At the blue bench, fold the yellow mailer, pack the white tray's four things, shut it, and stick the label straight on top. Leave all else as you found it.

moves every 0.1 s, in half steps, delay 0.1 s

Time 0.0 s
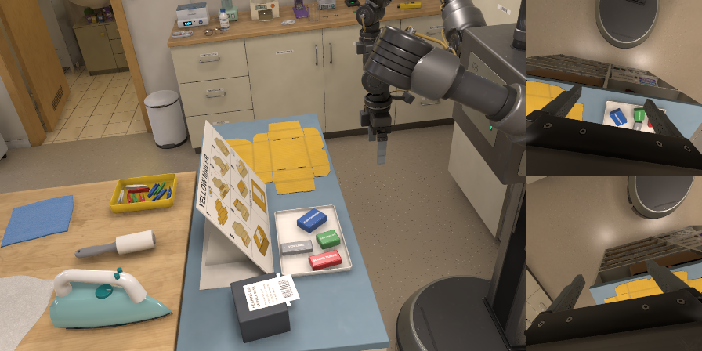C533 R578662641500600500501500400110e631577668 L563668525500600500501500400110e559579466

hold
B500500502
B501500507
B502500514
B503500522
R498500497 L498500497 B503500529
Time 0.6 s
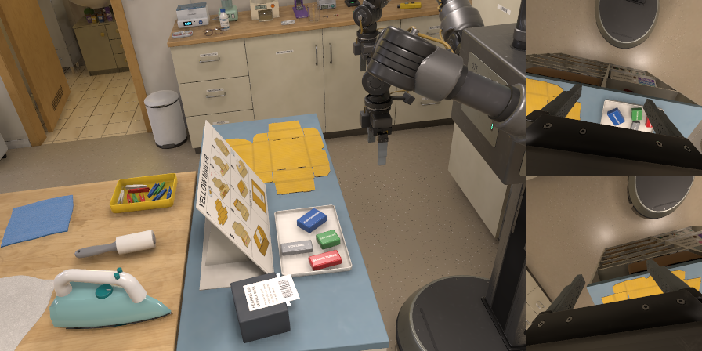C533 R575662639500600500504500400110e628577667 L562668522500600500504500400110e560579464

B504500535
R499498498 B505500542
B506500548
R499500498 B507500554
B508500559
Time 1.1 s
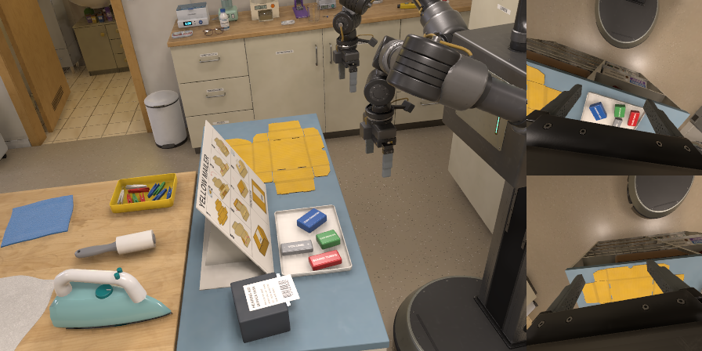C533 R555662624500600500519500402110e605577661 L560668507500600500519500402110e566579451

L501500497 B508500565
B508501568
R501498497 B509501572
B510501576
B510501580
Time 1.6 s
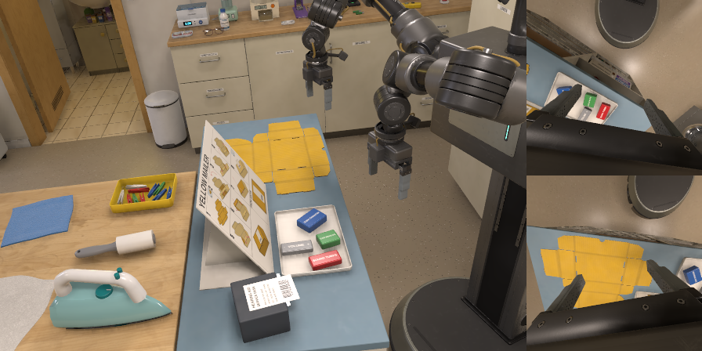C533 R527662594500600500543500410110e568577643 L562668482500600500543500410110e581579429

B510501582
B511501582
B511501584
L502500499 B511501584
B511501585
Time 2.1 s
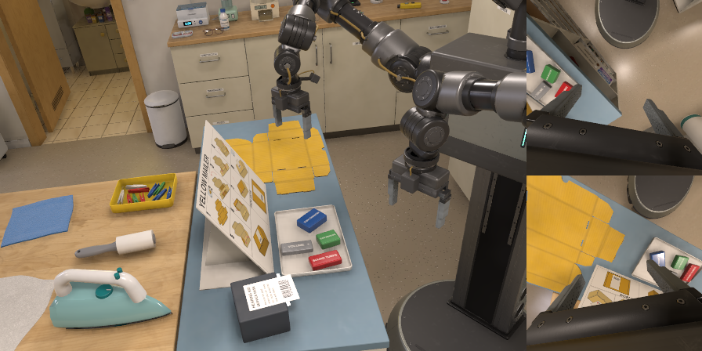C533 R505662548500600500569500427110e530577608 L573668453500600500569500428110e607579409

B510501584
B510501583
B510501581
B510501580
B510501576
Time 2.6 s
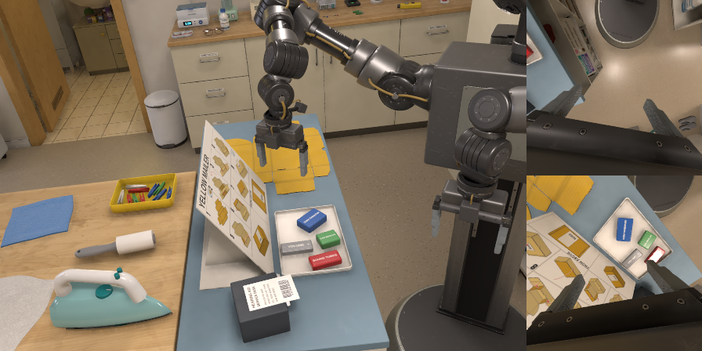C533 R499662499500600500588500452110e503577563 L593668429500600500588500452110e639579397

B509501573
B508501568
B508501563
B508501559
B507501554
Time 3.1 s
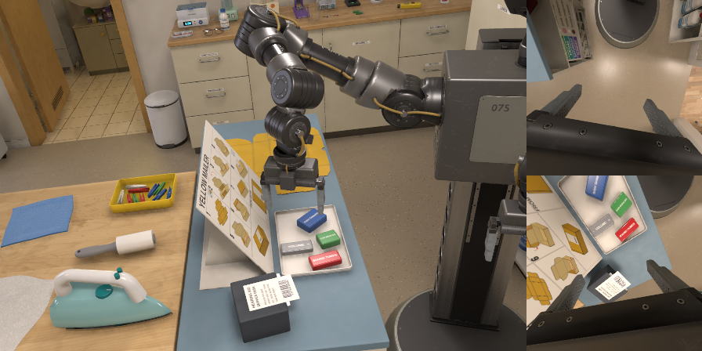C533 R505662457500600500597500476110e493577519 L614668414500600500597500476110e667579395

B506501548
R499500503 B505500541
L499498503 B504500536
B503500529
L498500501 B503500522
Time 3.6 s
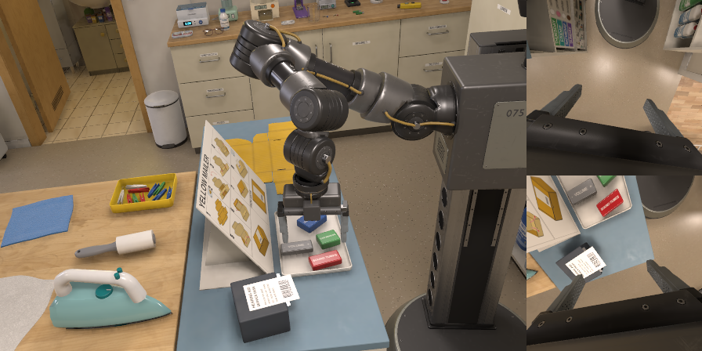C533 R514662433500600500600500492110e492577491 L629668408500600500600500492110e685579398

B502500515
R498500501 L498500501 B501500508
B498500502
B491500500
B482500500
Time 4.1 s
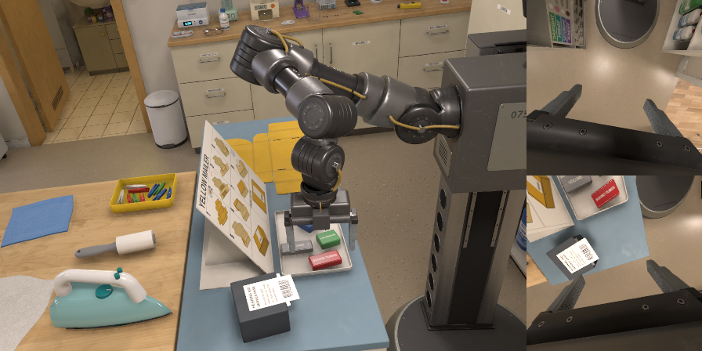C533 R516662428500600500600500496110e493577483 L632668407500600500600500496110e690579400

R502498506 L501498504 B473500501
B465500501
B457500501
B450500501
B444500501
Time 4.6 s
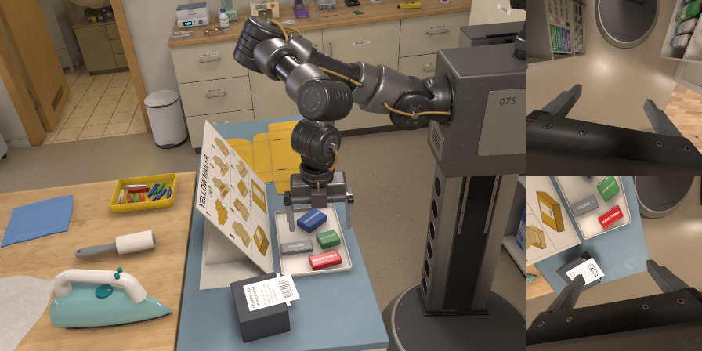C533 R517662447500600500600500496110e493577499 L632668425500600500600500496110e690579415

B440500501
B435500501
B432500500
B429500500
B429500500
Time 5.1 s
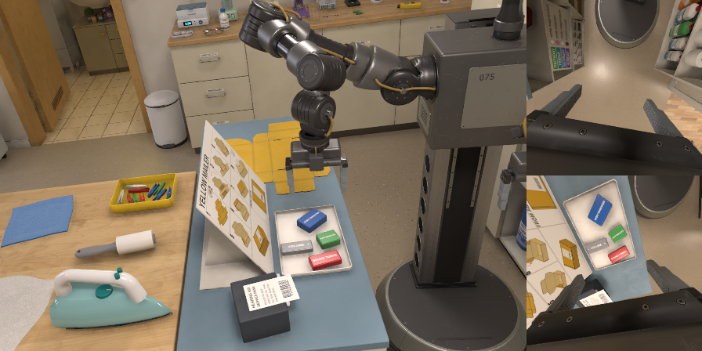C533 R519662481500600500600500496110e495577532 L634668459500600500600500496110e692579449

B430500500
B432500500
B434500500
B437500500
B443500499
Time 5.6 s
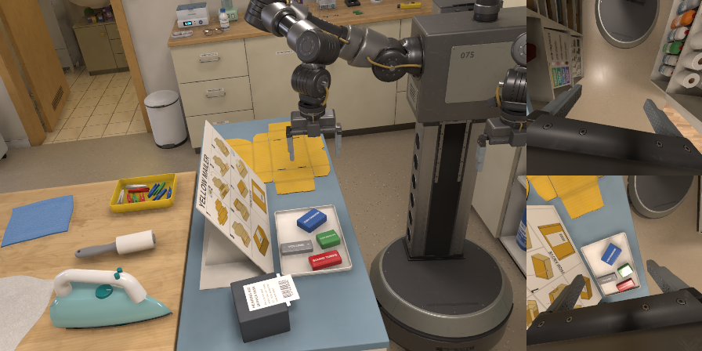C533 R520662518500600500600500496110e496577569 L635668496500600500600500496110e693579486

B449500499
B456500500
B464500500
B471500500
B480500500
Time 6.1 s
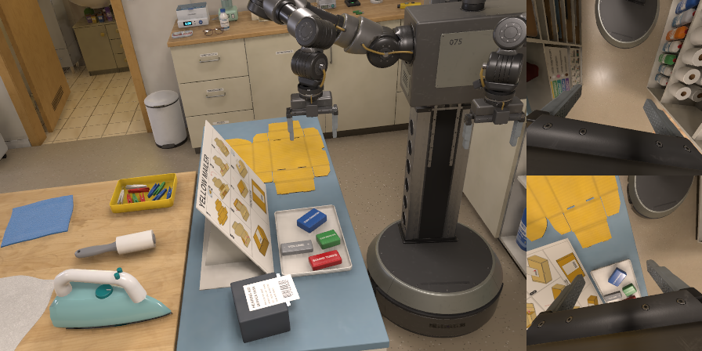C533 R521662543500600500600500496110e497577596 L636668521500600500600500496110e694579512

B488500500
B496500498
B500500493
B501500486
B501500478
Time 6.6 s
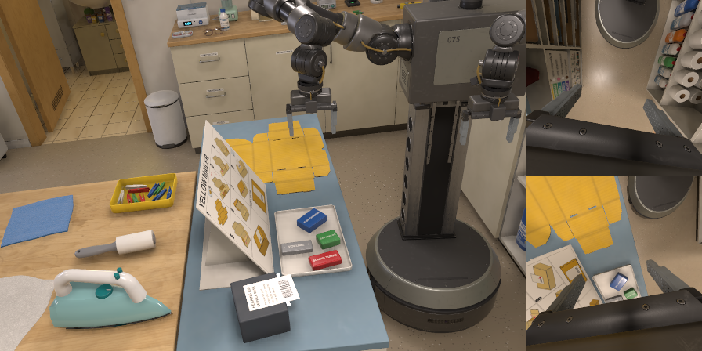C533 R521662548500600500600500495110e497577602 L636668525500600500600500495110e694579518

L498498504 B500500472
R498498504 B500500465
B500500459
R500500500 B500500453
B500500447
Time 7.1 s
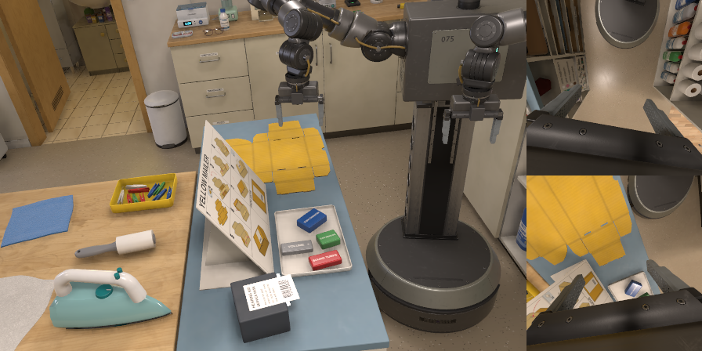C533 R512662564500600500598500483110e496577619 L624668527500600500598500483110e682579513

R499500503 B500500441
B500500437
L499500503 B500500432
R501500502 B500500427
B500500424
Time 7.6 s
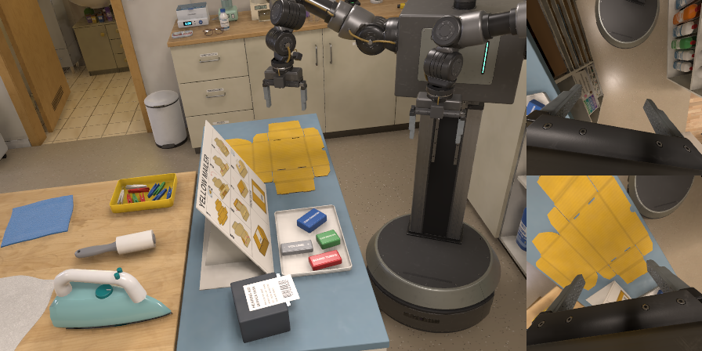C533 R503662597500600500592500460110e499577653 L602668535500600500592500460110e657579508

B500500421
B500500420
L500498500 B500500418
B500500416
B501500414
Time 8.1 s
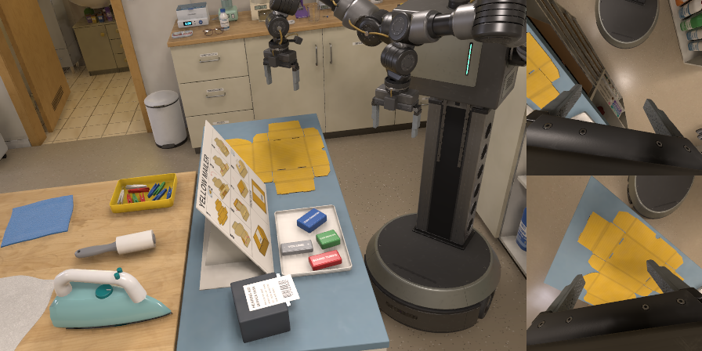C533 R502662641500600500576500435110e515577695 L579668552500600500576500435110e624579510

L501500502 B501500415
B500500415
B499500417
R503498501 B500500418
B500500420
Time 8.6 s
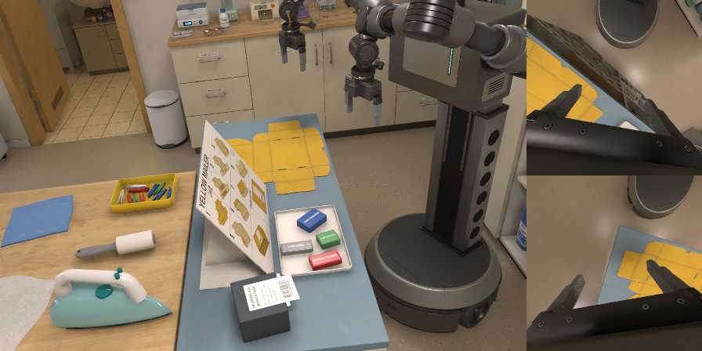C533 R516662685500600500551500414110e545577732 L560668577500600500552500414110e590579523

B500500423
B500500428
B500500431
B500500436
B500500440
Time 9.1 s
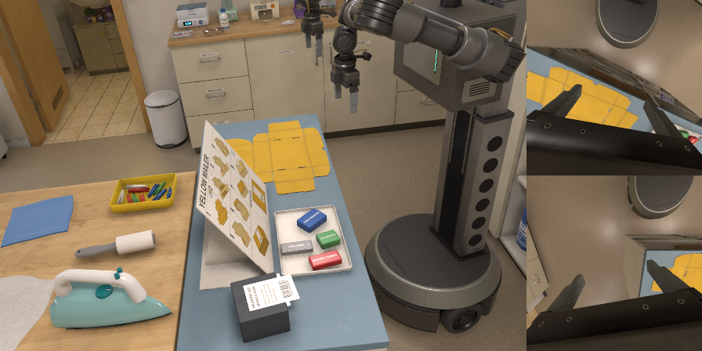C533 R538662719500600500526500403110e580577756 L552668602500600500526500403110e565579542

B500501447
R498498497 B500501453
L501500497 B500501460
B500501465
B500501471
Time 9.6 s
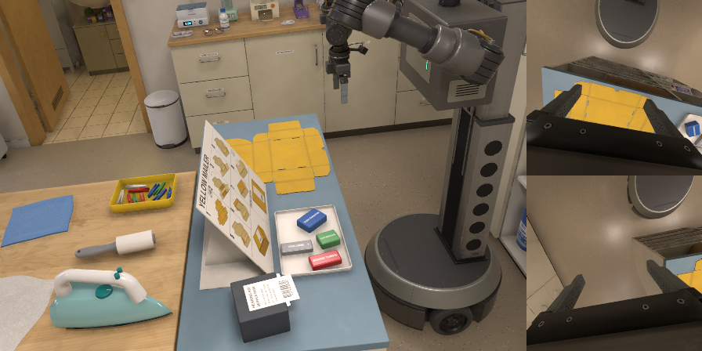C533 R557662736500600500508500400110e607577766 L550668619500600500508500400110e551579560

B500501479
R499500498 L499500498 B500501486
R498500497
hold
hold
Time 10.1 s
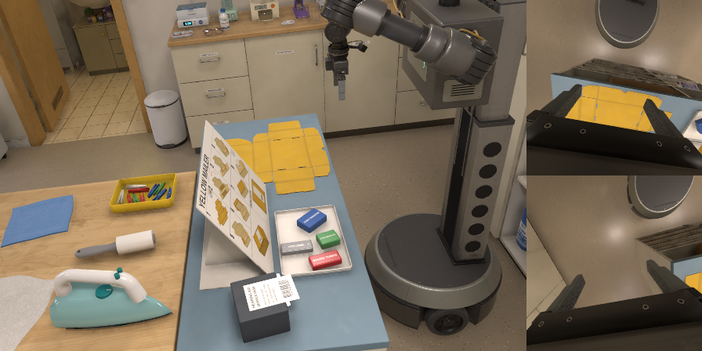C533 R564662741500600500502500400110e617577769 L550668625500600500503500400110e547579566

hold
hold
B500500500
hold
R502502499498498501500
R502506499496496501500
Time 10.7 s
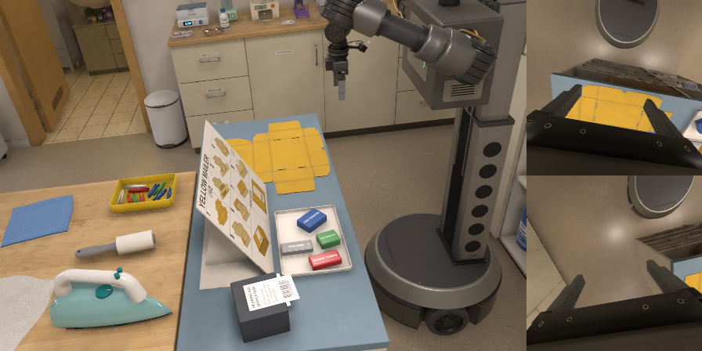C533 R564662741500600500502500400110e617577768 L550668625500600500503500400110e547579566

R504510499492494503500
R506514498488494503500e523528516
R504518495486490504500
R503522491484486506500
R502526484481482508500
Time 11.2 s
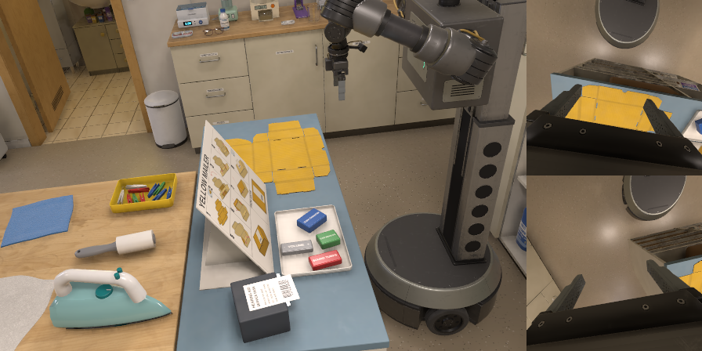C533 R565665741498600492508492401110e621583772 L550668625500600500503500400110e547579566

R497530478478478510500
R492534469476474511500
R488536460476470514500e503578519
R483534449474466515500e493590519
R477532436475460517500e476594514
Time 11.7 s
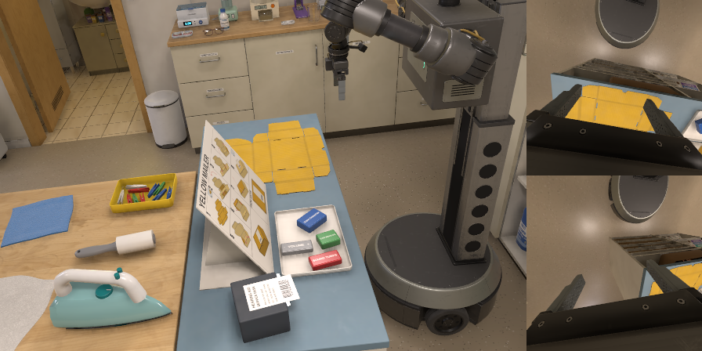C533 R564674734493595471531474408110e625601778 L550668625500600500503500400110e547579566

R471530428476456518500e463586510
R467524418477452523500
R466516412478450524500e445576496 Le501500502
R465510408479448526500e434564491
R462502403481442529500e417552483
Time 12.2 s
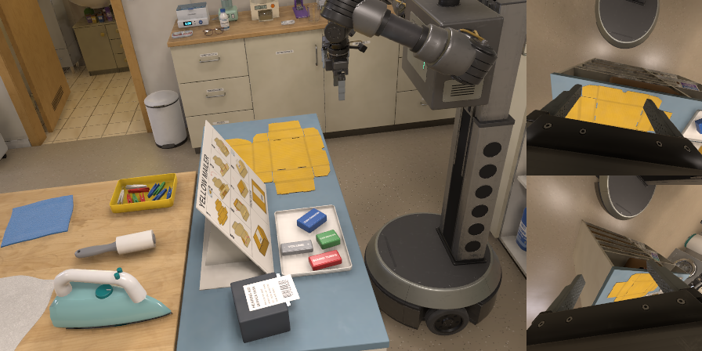C533 R557681715494585448569465436110e615624780 L550668625500600500503500400110e547579566

R466498402486442529500e412542477
R471492409490444528500e412524472
R476488413492444527500e411510468
R479484418494446528500e412496465
R483484427496450527500e421492464
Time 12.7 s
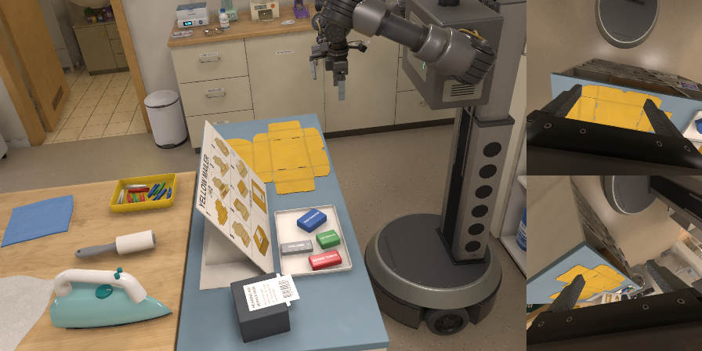C533 R548680690505577437597482486110e592633773 L550668625500600500503500400110e547579566

R486484435499452527500e425480463
R489486447501456523500e431472464
R492486455503460519500e440470463
R495486463505466518500e453468466
R495488470504472517500e461470473
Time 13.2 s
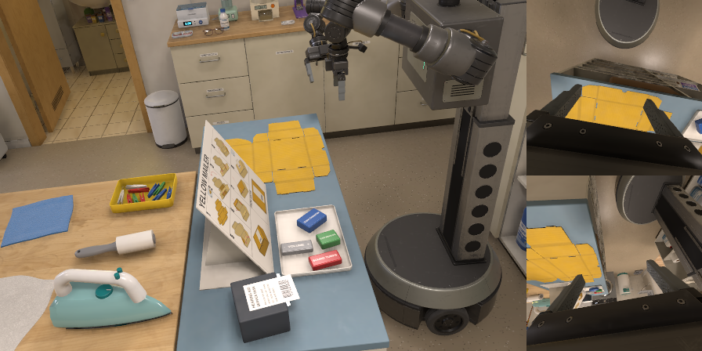C533 R544676674514579441596504529110e573628763 L550668625500600500503500400110e547579566

R497492478503476512500e468476478
R497494485502482511500e479482483
R499496491502488506500e486486490
R499498496
hold
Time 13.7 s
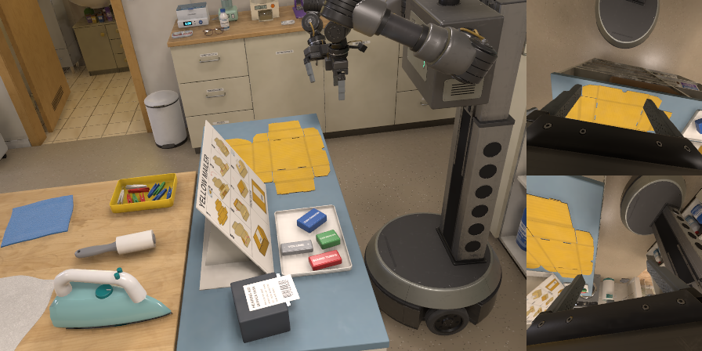C533 R543674668517582446587513547110e565622758 L550668625500600500503500400110e547579566

hold
R500498500501500502500
hold
R499504496503490501472 L494502492499484498460e504492499
R501514490510466501500e455474458 L478510474494448494460e503492491
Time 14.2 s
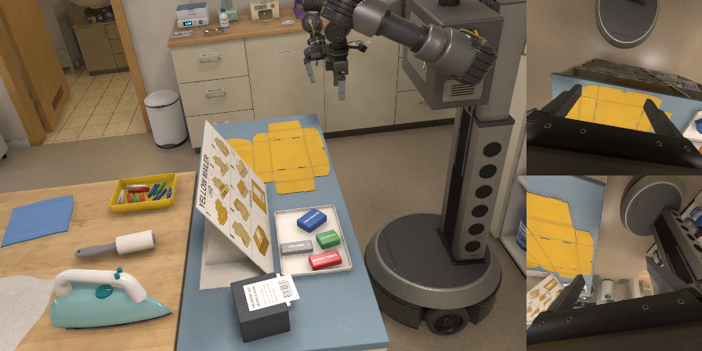C533 R543674668517583447587514548110e565621757 L550668625500600500503500400110e547579566

R499522484517446501500e432444427 L464514457490416492460
R494524480522438500500e425420406 L458518448487404492460
R491524482523436502500e431414392 L458518448489402491460e492512474
R489522488521438503500e443416385 L461518452491402489460e491514468
R486522493521438506500e451420376 L463516455491400489460
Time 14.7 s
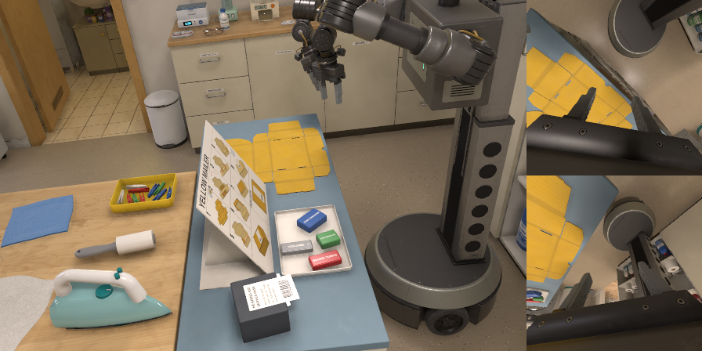C533 R542679664535589471557504582082e550607738 L541672615509599494566489425056e546581561

R478520493518438509500e463432376 L464520457494402487460
R470520494517436511500e470450378 L461522456496402486500e487534441
R465520494517438511500 L458524456500402486500e492532433
R461518495516438513500 L459522460502402484500
R455518497516436516500 L458524463504400485500
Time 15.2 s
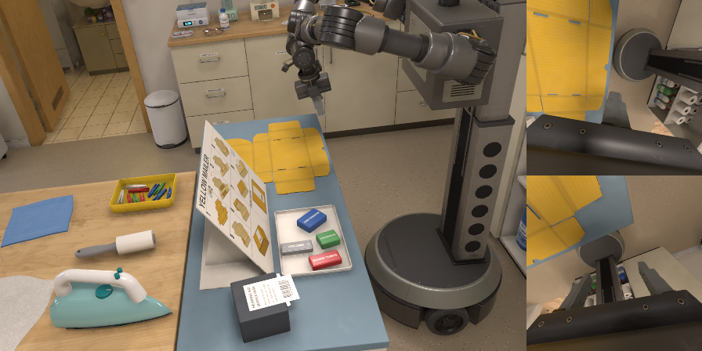C533 R536685663535593507503491600082e540592707 L531677603524597505597476506000e542589547

R447516497514436517500 L456524462507402488500
R441516494509436518500 L455526461508402490500
R445514493507448514500 L461522466509416492500
R471508496504472509500 L479512483505454497500
L493502497
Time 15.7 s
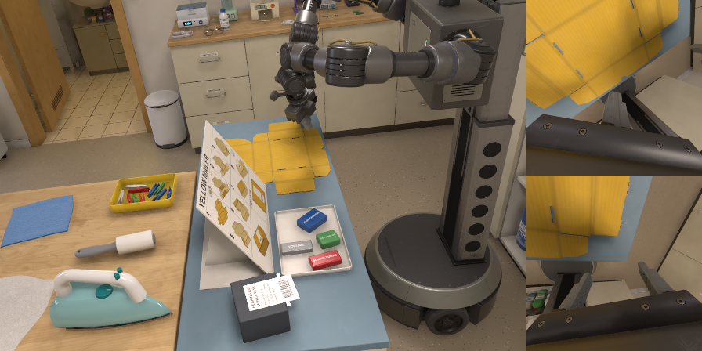C533 R522689661511594531452477585082e539589685 L520683593519593531555464575000e543605523

R501500504
hold
R500500500500500500500 L500500500500500500500
R498500497500498500500 L499502496500498500500
R475506495502480506500 L484510487505468497500
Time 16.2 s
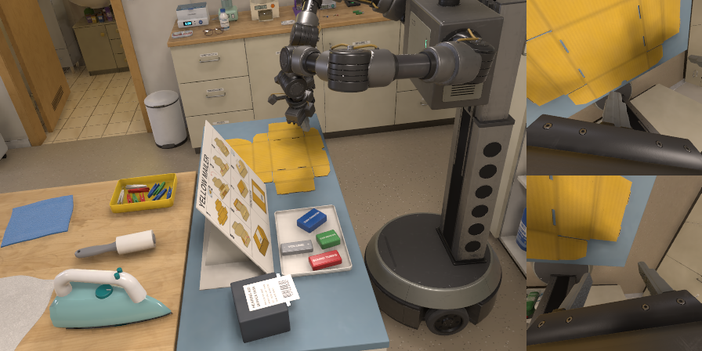C533 R521690662508595532449476583082e539589685 L519684593517593532550463578000e544606521

R446512495503456515500 L463518474509428496500
R428514490503442519500 L451526458514406496500
R424514483502440518500 L447528453516402499500e540552416
R423512486499444517500e495514503 L446530454516402502500e540548430
R420512491498446518500e491526525 L444528456515400504500e537546444
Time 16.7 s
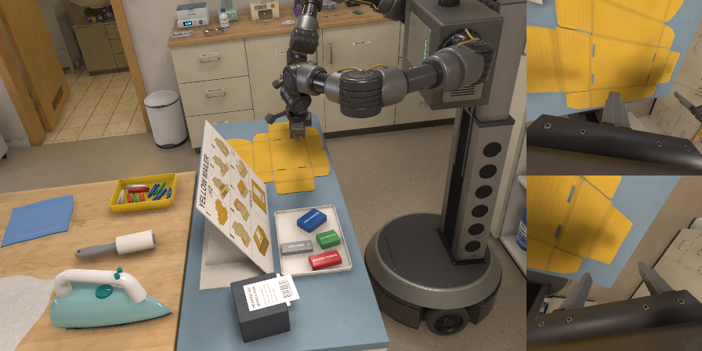C533 R507692659485594532426468559082e539589680 L510689585496589545497455589000e550616506

R418512492495448518500e487538542 L443530454512400507500
R416510489494448516500e487542552 L442528449511400509500
R418512485494450516500e487550557 L445532446511402512500
R419510487494452516500e492544556 L448530443509402513500
R421510485493452514500e496534548 L450530442507400514500
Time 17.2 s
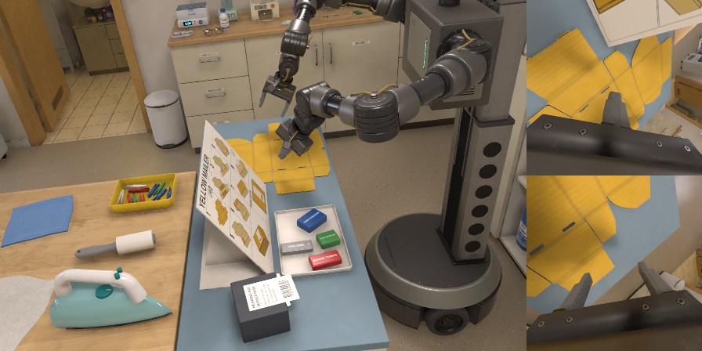C533 R486695656460590516412458521082e536598690 L495697571453583531433444548000e556627497

R423510486493454514500 L454530444507402514500
R447506492495468511500 L468520463504434509500
R477502498 L486508486501472504500
R496498498498496501500
L503498498498500501500
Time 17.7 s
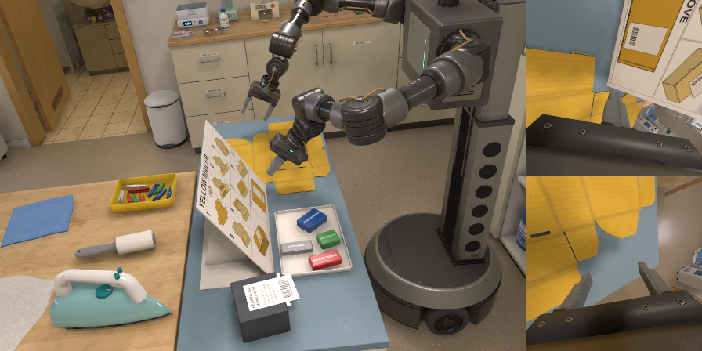C533 R471698654450587498413450495082e535604698 L485703560436577497423436495000e551632506

hold
hold
R498516501e498520508 L498516501
R499532498e495542511 L501534497
R499544498e495542503 L502544496
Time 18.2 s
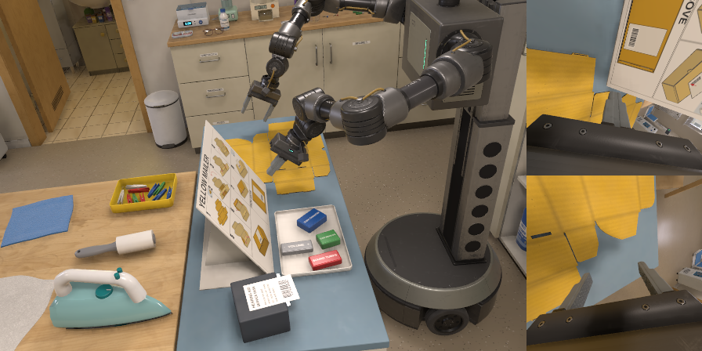C533 R471699653450587497414450495082e535606699 L485704560436576497424436495000e551633506

R499544498 L501544497500498500500
R501536497 L503536501
R504524499 L504522502500500500500
R508512512501500497500 L508512516502502492500
R510506527499500491500 L509506532501502480500
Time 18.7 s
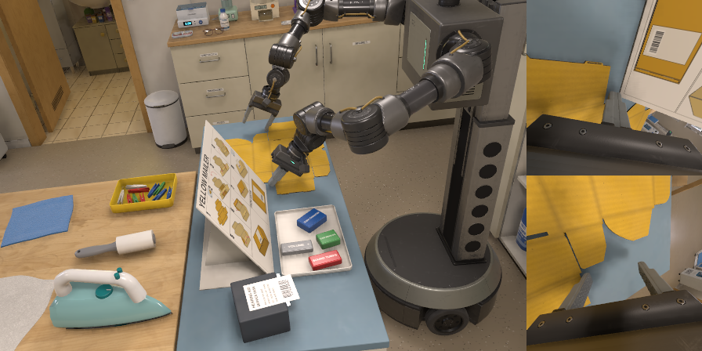C533 R471708653450587498414450495082e534614698 L486713560436577496423436495000e551639506

R507506543500500486500 L507504550502502470500
R502508557499500481500 L502506561502502463500
R498510552502500482500 L498506559502500463500
R497508543502502484500e503514519 L497506550502500467500
R499504524501502490500e502520518 L498504530503500479500
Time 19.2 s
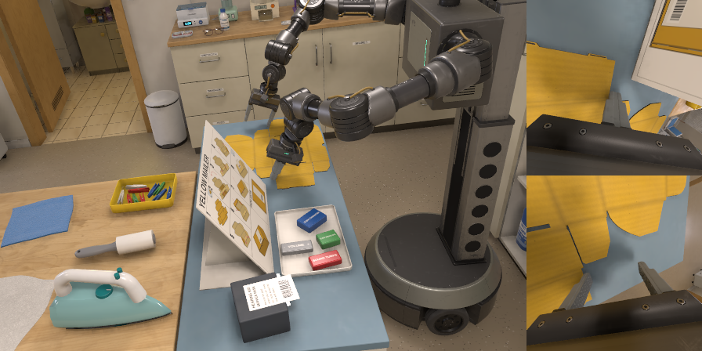C533 R472710663461592498408461495082e535614704 L487714571457590497410457495000e544636520

R501502512499500496500e501508509 L498502516
R506488494491498489500e503494508 L492494506498490482500e482468548
R515472476480498480500 L485484503494478466500e471438594
R541476449473496474500 L485478503495478470500e479450584
R573494422472496473500 Le490476540
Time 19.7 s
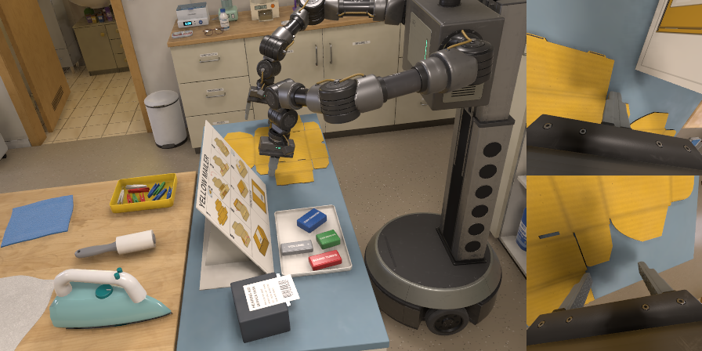C533 R474708664472596492404472497082e535615707 L485713574478597494403477489000e538629535

R593504402473494474500 L501496497
R597502393475494476500
R590514404477494477500
R575522421480496477500
R549526451486496486500 L499500503
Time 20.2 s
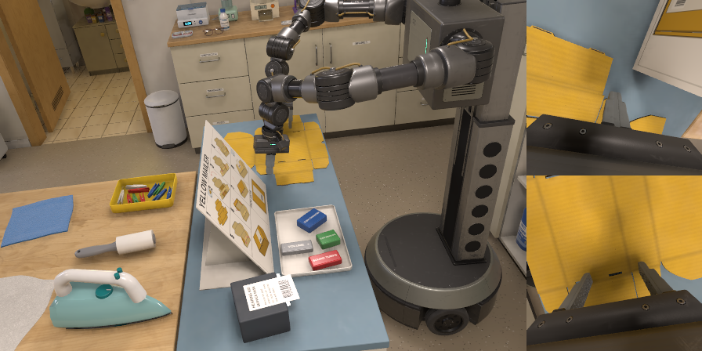C533 R496708641495595469400493496082e535619708 L485711574484598492403483484000e537626540

R520522480494498494500
R505518497
R500518500
R500518500
R500522500
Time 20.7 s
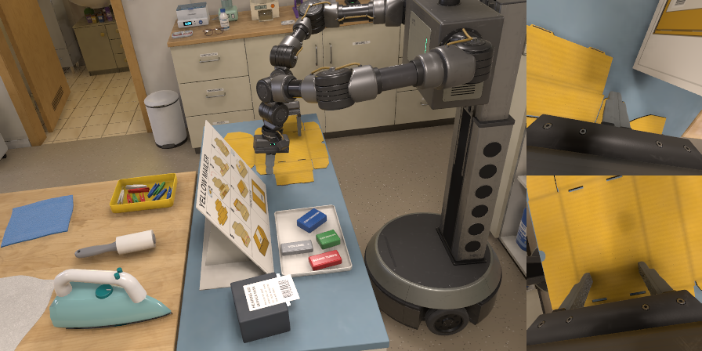C533 R502713634502593463400500495082e535624706 L485711574484598492403482484000e537626540

R500524500
hold
hold
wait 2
L494502499
L493504500
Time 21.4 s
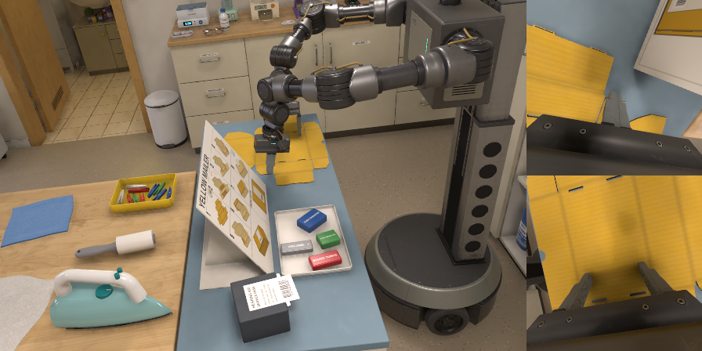C533 R502714634502593462400500495082e535625706 L485711574483598492403482484000e537626540

hold
hold
hold
R500528500 L497494492
R500532500 L498492487
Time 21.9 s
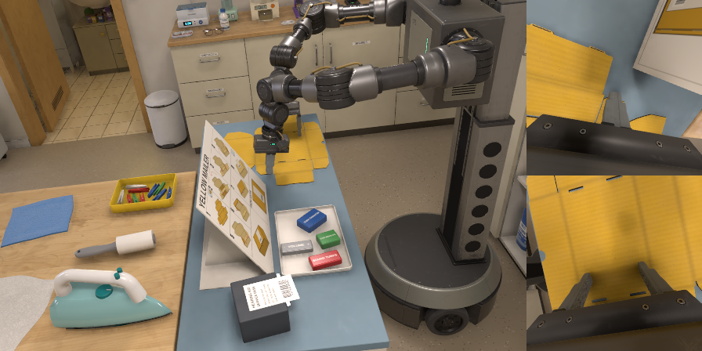C533 R502714634502593463400500495082e535625706 L485711574483598492403482484000e537626541

L496508491e501492494
L496530498e497500507
L495532503e498510508
L496522508
L495512518
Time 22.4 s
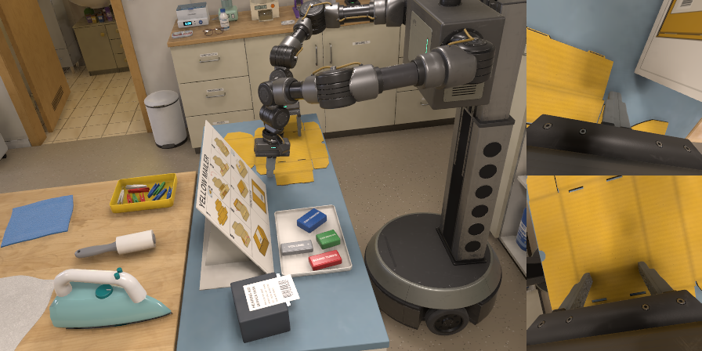C533 R502714634502593462400500495082e535625706 L485715573483598492403482484000e537626540

L495506525
L494502523
R500532500 L495498518
L495492518
L495488518
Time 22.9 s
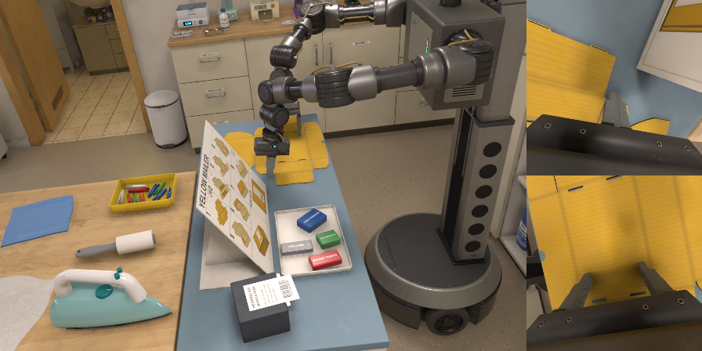C533 R502714634502593463400500495082e535625706 L485714575484598490403482484000e537626543

R500532500 L496484522
L496482527
L495480532
L495480537e498476516
L494480545506504501500e499470520
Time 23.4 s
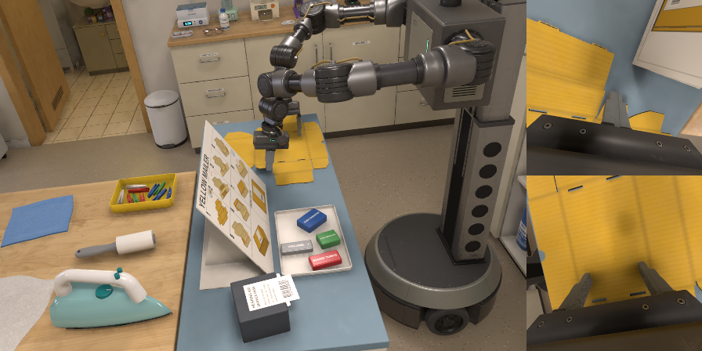C533 R502714634502593463400500495082e535625706 L484708576483598489403482483000e536623545

L495482551505504504500e499468520
L497486560504502507500e499474527
L497496567504502509500e499482532
L495512573503504512500
L492520563500502514500
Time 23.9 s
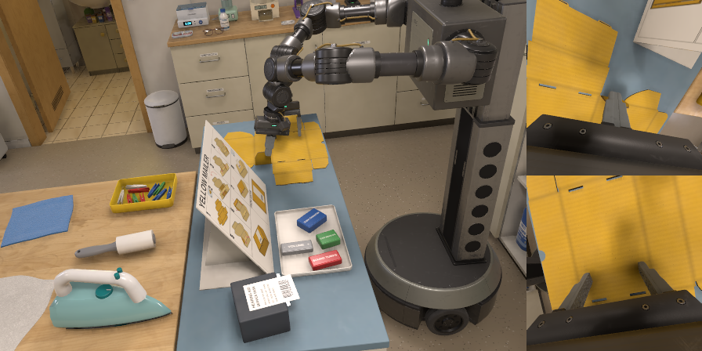C533 R502714635502593463400500496082e535625706 L484702588476597490404475485000e536614551

L492520556499502513500
R500532500 L495532547499500510500
L494542535499500506500
L494546523
L495538511
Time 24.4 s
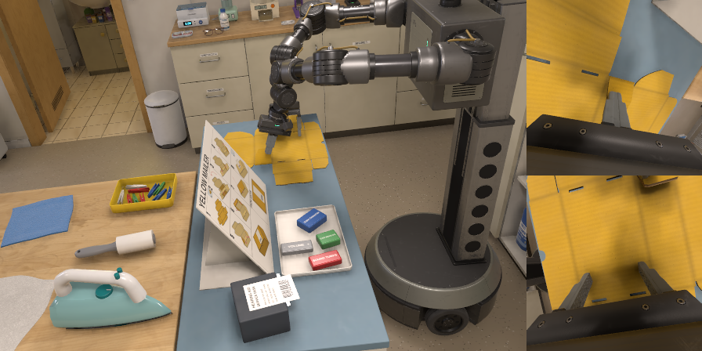C533 R502714635502593462400500496082e535625706 L484709601467594489407466486000e536620561

L495528503
L496516501
R500532500 L496514501
hold
L496512501
L496506501
L496472493
